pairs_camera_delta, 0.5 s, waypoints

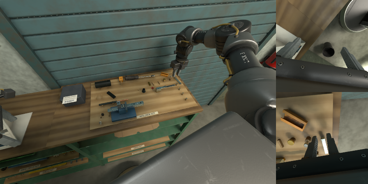R 279 -130 833, 1 64 77, 92 -30 25, 25. L -460 140 415, 0 64 77, 64 58 -50, 110. Base. Head -27 50. Camera 599, 0 -64 -76

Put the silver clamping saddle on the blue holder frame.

R: position x=+1 y=+15 z=+18 rotation rx=+0.1 ry=+0.0 rz=+0.0 | L: position x=+0 y=+1 z=+0 | base forward=+0 left=+0 turn_left=+0.0
